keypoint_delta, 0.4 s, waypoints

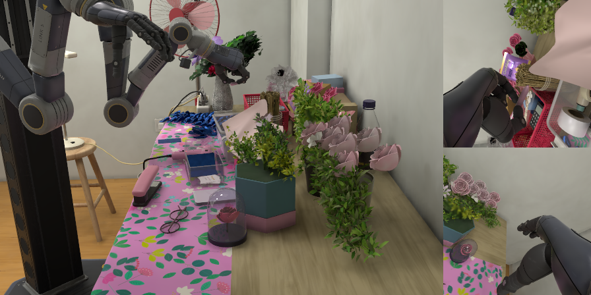R -163 172 999, 24 94 -23, 93 -30 -22, 96, tips 15 -12 123, 21 106 124, 4 106 125, -13 107 122, -28 104 102. L 37 331 1520, 28 85 45, -93 12 34, 0, tips 17 -35 106, 19 -55 108, 6 -45 63, -10 -43 56, -22 -42 51. Camera 547, -1 33 94, 100 4 0

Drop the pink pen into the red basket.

R500500500 L583502639451510491445513505t501494497i501506496m500500500r500500500l500500500
